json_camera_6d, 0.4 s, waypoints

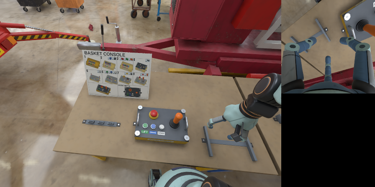R 339 140 496, 0 57 82, -42 -74 52, 70, tips 0 -43 147, 37 21 147, -37 21 147. Base. Camera 701, 0 -57 -82
{"arm": {"position": [0.339, 0.140, 0.496], "rotation": [-0.908, 0.345, -0.239, -0.419, -0.742, 0.523], "gripper": 0.070, "thumb": [0.000, -0.043, 0.147], "index": [0.037, 0.021, 0.147], "middle": [-0.037, 0.021, 0.147]}, "base": [0.000, 0.000, 0.000]}

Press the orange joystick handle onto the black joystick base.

{"done": true}
